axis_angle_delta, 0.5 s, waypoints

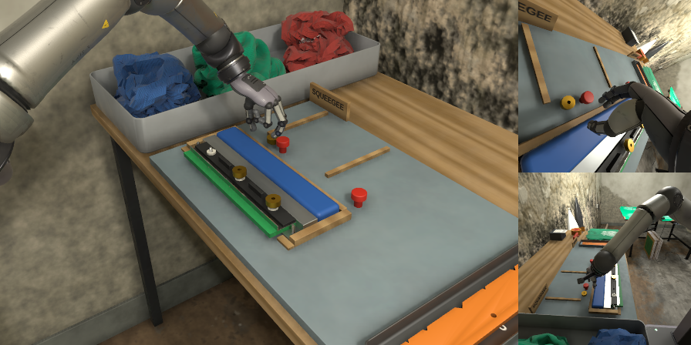R 573 -17 77, 0 0 -100, 48 -88 0, 35, tips 12 15 105, 20 63 105, 5 63 105, -8 34 55. Base. Camera 85 -756 582, 44 69 -57, 83 -55 -3

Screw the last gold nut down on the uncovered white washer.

position: 3.6 2.4 -1.6; rotation: 0.00 0.00 1.00 31.0; gripper: 3.5; thumb: 0.0 0.0 0.0; index: 0.0 0.0 0.0; middle: 0.0 0.0 0.0; ring: 0.0 0.0 -0.1
base: 0.0 0.0 0.0
